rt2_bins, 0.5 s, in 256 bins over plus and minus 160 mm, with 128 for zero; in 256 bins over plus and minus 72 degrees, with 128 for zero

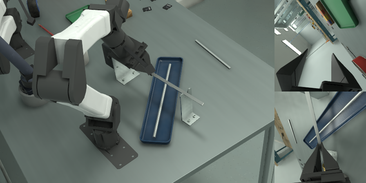R 258 -250 97, 43 1 -90, -90 -9 -43, 7. L 256 303 137, 99 -13 -10, 5 80 -60, 75. Camera -238 -1011 886, 37 63 -69, 79 -60 -12

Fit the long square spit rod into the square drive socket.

0 130 129 127 127 128 127 255 128 128 128 128 128 128 0
